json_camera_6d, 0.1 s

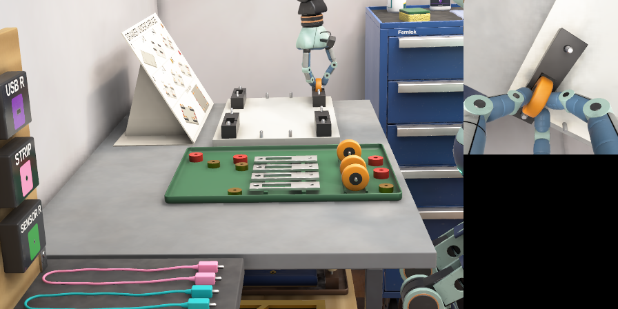R 230 -200 2099, 10 96 27, -99 7 11, 15, tips 0 -19 147, 10 9 144, -11 9 144. Base. Camera 1238, -4 -96 -28
{"arm": {"position": [0.230, -0.200, 2.099], "rotation": [-0.081, 0.283, -0.956, -0.992, 0.074, 0.106], "gripper": 0.015, "thumb": [0.000, -0.019, 0.147], "index": [0.010, 0.009, 0.144], "middle": [-0.011, 0.009, 0.144]}, "base": [0.000, 0.000, 0.000]}

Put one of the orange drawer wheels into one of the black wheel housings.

{"arm": {"position": [0.230, -0.194, 2.101], "rotation": [-0.081, 0.284, -0.955, -0.992, 0.074, 0.106], "gripper": 0.000, "thumb": [0.000, -0.011, 0.144], "index": [0.007, 0.004, 0.142], "middle": [-0.008, 0.005, 0.142]}, "base": [0.000, 0.000, 0.000]}
